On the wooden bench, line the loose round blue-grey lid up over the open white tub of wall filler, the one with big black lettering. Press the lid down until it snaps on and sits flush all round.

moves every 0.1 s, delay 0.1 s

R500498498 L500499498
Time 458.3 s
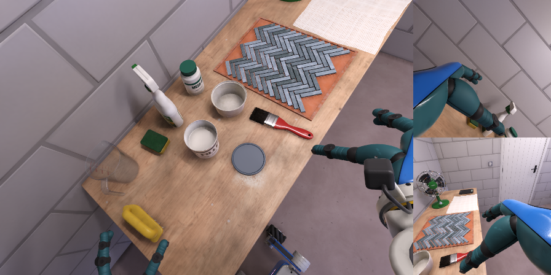C565 R544584283468570563589500545096t515488623i521606624m504606625e612526250 L447597241510500599599500490096t515512623i521394624m504394625e471654130

Rt500499499i500502499
Rt500492497i500509496m500505498
Rt499485492i500518489m500512493 L500498499
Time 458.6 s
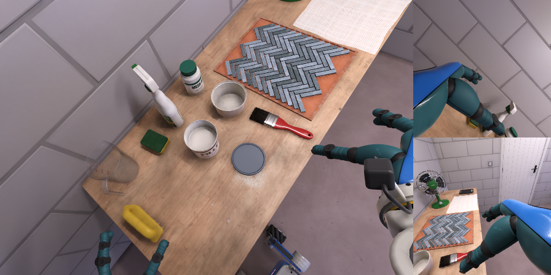C565 R544584283468571563589500545096t515488623i521606624m504606625e612526250 L447597241510501599599500490096t515512623i521394624m504394625e471654130

Rt501480487i500521486m500520486
Rt501483486i500515488m500515488
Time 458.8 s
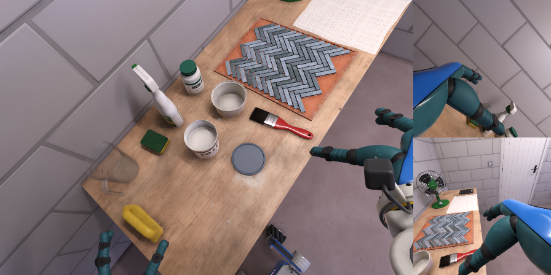C565 R544584283468571563589500545096t515477618i521617619m504614621e612526250 L447597241510501599599500490096t515512623i521394624m504394625e471654130

Rt500490491i500509491m500510492
Rt499496495m500506495
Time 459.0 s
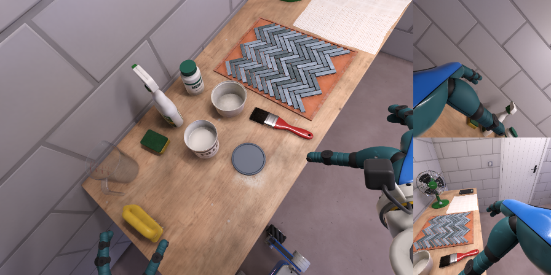C565 R544584283468571563589500545096t516466609i521626611m504625612e612526250 L447597241510501599599500490096t515512623i521394624m504394625e471654130

hold
Ri500501499
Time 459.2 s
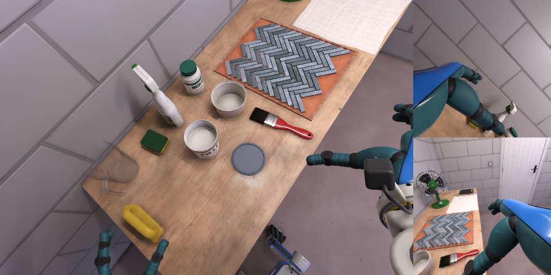C565 R544584283468571563589500545096t515464607i521629607m504629610e612526250 L447597241510501599599500490096t515512623i521394624m504394625e471654130

R500499499m500501499
R500500501499499500500
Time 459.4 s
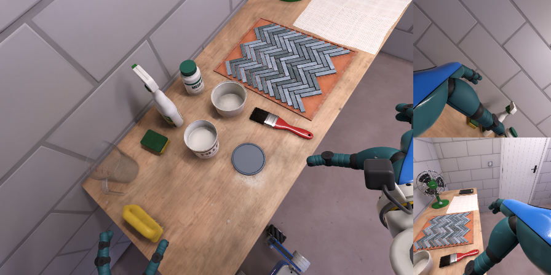C565 R544584283468571563589500545096t515464606i521629607m504630609e612526250 L447597241510501599599500490096t515512623i521394624m504394625e471654130

R500502505497497501500
R499504509496495502500
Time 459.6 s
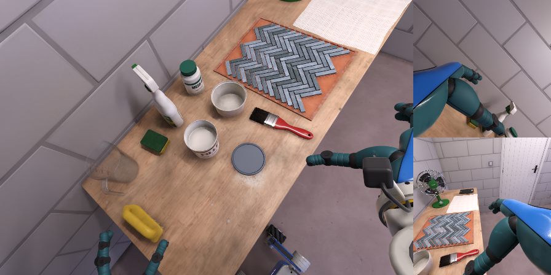C565 R544585284467572561589501546096t515464606i521629607m504630608e614527251 L447597241510501599599500490096t515512623i521394624m504394625e471654130

R498506513494493503500
R497508516493491504500
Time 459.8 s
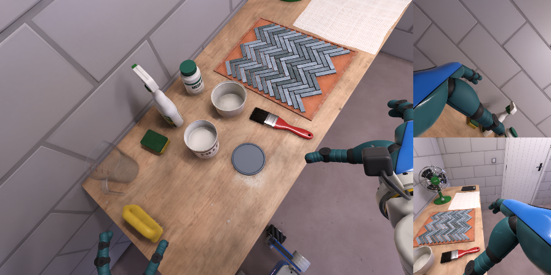C565 R543586287463573557586504550096t515464606i521629607m504630608e617531253 L447597241510501599599500490096t515512623i521394624m504394625e471654130

R497511520492489505500
R496514522493487505500
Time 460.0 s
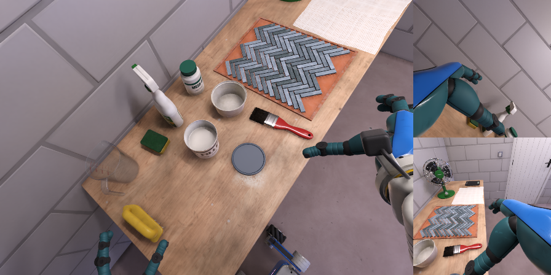C565 R542589291457575550582510556096t515464606i521629607m504630608e622537255 L447597241510501599599500490096t515512623i521394624m504394625e471654130

R496517524493485505500
R495519525494483505500
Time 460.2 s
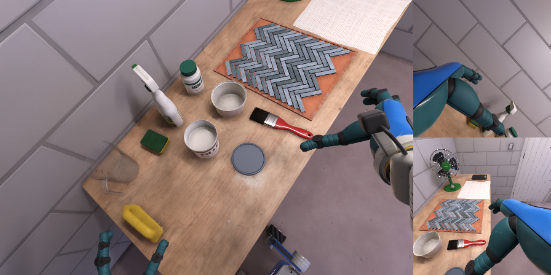C565 R540592295450576541576516564096t515464606i521629607m504630608e627545258 L447597241510501599599500490096t515512623i521394624m504394625e471654130

R494523526495481505500
R492527525497479505500e521557508
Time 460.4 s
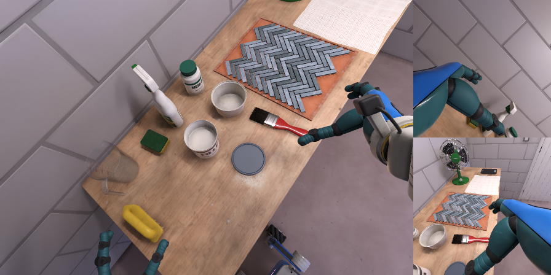C565 R538597301443576530566521572096t515464606i521629607m504630608e631554260 L447597241510501599599500490096t515512623i521394624m504394625e471654130

R490530522500478505500e516565508
R487533519502477505500e513568505
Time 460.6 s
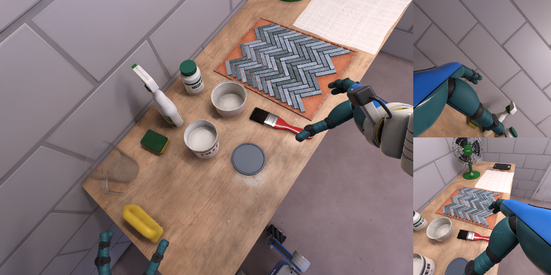C565 R536603305436575520554524581096t515464606i521629607m504630608e635567261 L448597241510501599599500490096t515512623i521394624m504394625e471654130

R485537516503477504500e507567502 Le501500500
R482539512505478503500e501567500
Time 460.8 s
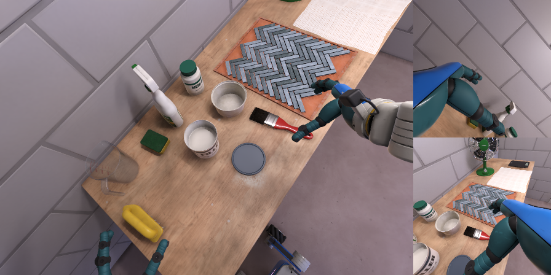C565 R533611309432572510539524589096t515464606i521629607m504630608e637580262 L448597241510501599599500490096t515512623i521394624m504394625e471654130

R477541507507478503500e495568498
R474540501509479503500e490565495
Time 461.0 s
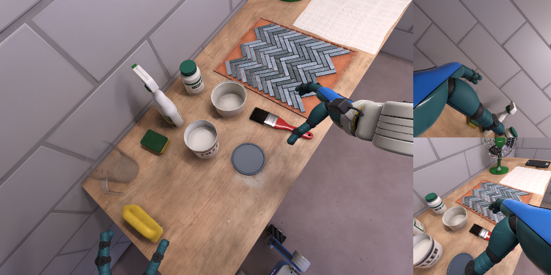C565 R529620310430571502524521595096t515464606i521629607m504630608e636593262 L448597241510501599599500490096t515512623i521394624m504394625e471654130

R472539497510480502500e488561492
R470536492511481502500e485556490
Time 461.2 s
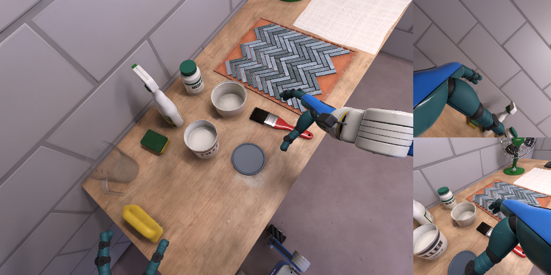C565 R523628310428570497510515598096t515464606i521629607m504630608e633606260 L447597241510501599599500490096t515512623i521394624m504394625e471654130

R469532489511482502500e482550490
R470528487511485502500e481544489
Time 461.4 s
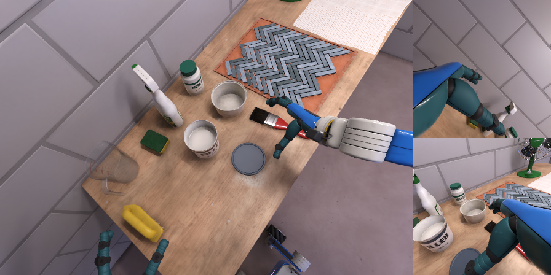C565 R517635307428569493497507600096t515464606i521629607m504630608e630616258 L447597241510501599599500490096t515512623i521394624m504394625e471655130

R472523486510487502500e481537490
R475518486508489501500e483530491
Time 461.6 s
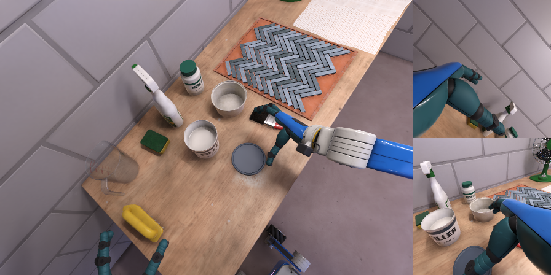C565 R511640305428569491487500599096t515464606i521629607m504630608e626624256 L447597241510501599599500490096t515512623i521394624m504394625e471655130

R479514487507491501500e485523492
R484509489506494501500e489516494
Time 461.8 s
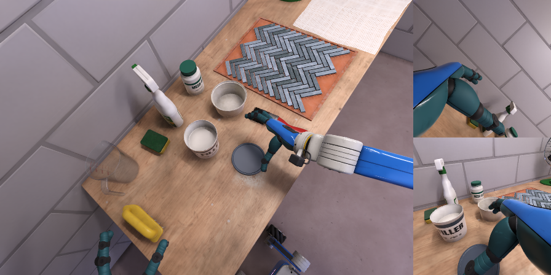C565 R506644302428569489480495598096t515464606i521629607m504630608e623629254 L447597241510501599599500490096t515512623i521394624m504394625e471654130

R490505493504496501500e493510496
R496501496
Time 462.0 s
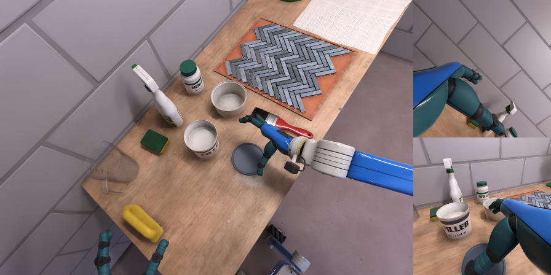C565 R504645300428569489477492597096t515464606i521629607m504630608e622631253 L447597241510501599599500490096t515512623i521394624m504394625e471655130

hold
hold
